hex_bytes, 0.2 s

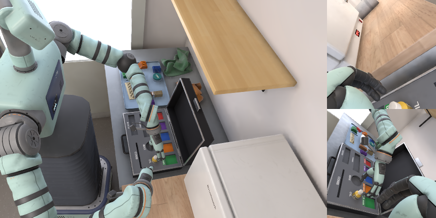R 30 819 301, 3 99 10, 32 -11 94, 50, tips 13 8 105, 18 70 106, 3 71 105. L 80 968 488, 1 100 -1, -55 1 84, 47, tips 13 -9 104, 18 -69 105, 3 -69 105. Base. Camera 1061, 9 79 60, 99 -12 0

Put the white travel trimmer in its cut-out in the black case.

7FE7FC80180080080062F8008008008008008008008008007339D076C80481569A686800800800800800800800800800800800800
